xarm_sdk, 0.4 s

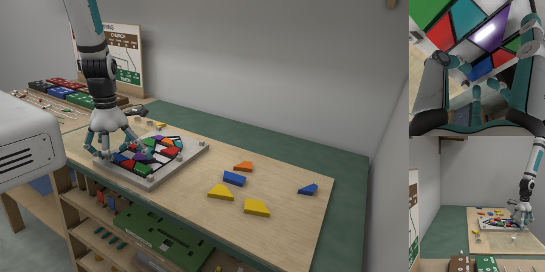R 407 140 50, 1 -6 -100, -100 -6 -1, 41, tips 0 -28 133, 104 -34 137, 16 23 133, -17 23 133, -104 -34 136. Base. Camera 20 -423 438, 75 49 -44, 57 -82 5
arm.set_servo_cartesian([407.4, 140.0, 50.3, -179.5, -3.6, -86.7])
arm.set_gripper_position(220)
arm.move_thumb(0.0, -28.4, 132.8)
arm.move_index(103.6, -34.0, 136.6)
arm.move_middle(16.4, 23.0, 133.3)
arm.move_ring(-17.3, 22.8, 133.2)
arm.move_little(-103.6, -34.0, 136.5)
base.move(0.0, 0.0, 0.0)

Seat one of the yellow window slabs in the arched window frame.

arm.set_servo_cartesian([407.7, 140.4, 53.0, -179.6, -3.7, -86.7])
arm.move_thumb(0.0, -28.6, 132.8)
arm.move_index(112.1, -36.8, 129.9)
arm.move_middle(16.7, 23.3, 133.3)
arm.move_ring(-16.3, 22.9, 133.0)
arm.move_little(-112.7, -36.0, 129.6)
